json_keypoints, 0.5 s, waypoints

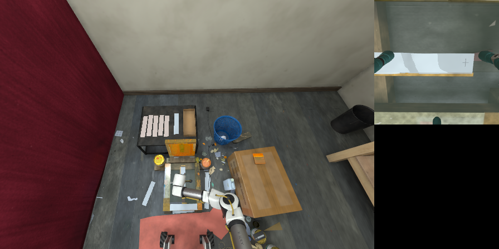R 611 54 155, 0 1 -100, -88 47 0, 149, tips 0 -83 202, 71 41 202, -66 39 200. Base. Head 0 62. Camera 507 -2 1458, 46 0 -89, 0 -100 0
{"arm": {"points": [610.5, 53.2, 274.6, 685.2, 14.2, 154.5, 536.5, 93.5, 154.6], "thumb": [0.0, -83.0, 201.7], "index": [71.2, 41.0, 201.8], "middle": [-66.3, 38.8, 199.8]}, "base": [0.0, 0.0, 0.000], "head": [0.002, 1.084]}

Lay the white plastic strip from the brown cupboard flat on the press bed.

{"arm": {"points": [611.3, 35.3, 383.5, 693.1, -7.1, 263.8, 531.2, 79.1, 263.2], "thumb": [0.0, -93.6, 199.4], "index": [80.5, 46.5, 199.4], "middle": [-66.6, 38.0, 199.8]}, "base": [-0.1, -0.1, 0.000], "head": [0.004, 1.083]}
